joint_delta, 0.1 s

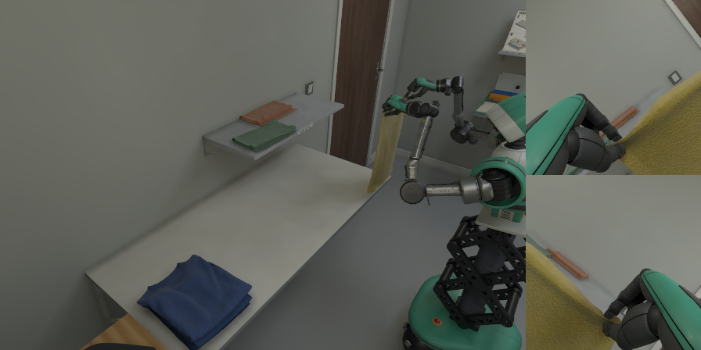R joints 75 29 -21 117 34 -90 28, 545 -133 519, 64 15 -75, 73 17 66, 0, tips 12 33 124, 17 48 125, 6 45 63, -10 43 56, -22 42 51. L joints 74 24 -20 117 31 -91 26, 543 122 519, 64 -17 -75, -72 18 -67, 0, tips 16 -36 125, 17 -50 125, 6 -45 63, -10 -43 56, -22 -42 51. Torso joints 261. Base. Camera -34 1668 1170, 55 -65 -53, -77 -63 -2

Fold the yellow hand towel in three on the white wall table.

R489504501509498503502500t506526490i505474486m500500500r500500500l501500501 L489503501508498504501501t502474489i505527486m500500500r500500500l500500500 B500500500
